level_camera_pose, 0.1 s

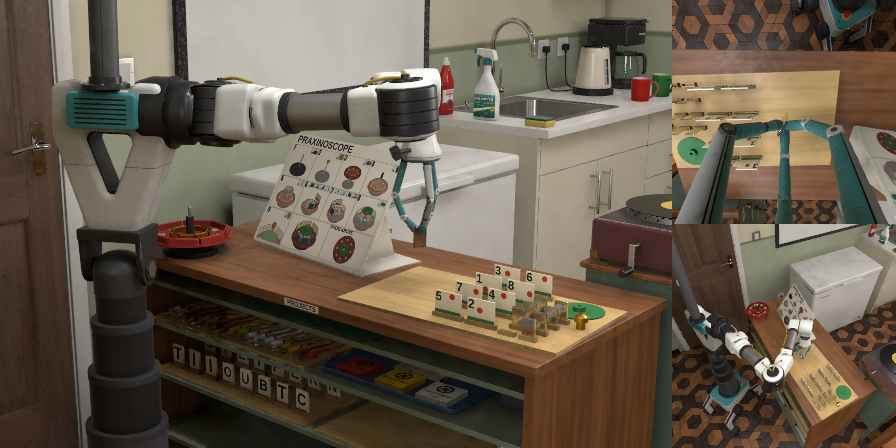R 170 559 2148, 0 100 -1, -32 1 95, 0, tips 0 -8 199, 4 4 199, -4 4 199. Base. Camera 1543, 0 25 97, 100 0 0
R543640787500600499468501595000t500500500i500500500m500500500 B500500500

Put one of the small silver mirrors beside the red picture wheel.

R528639803500600500438500579004t500512496i487491494m514491493
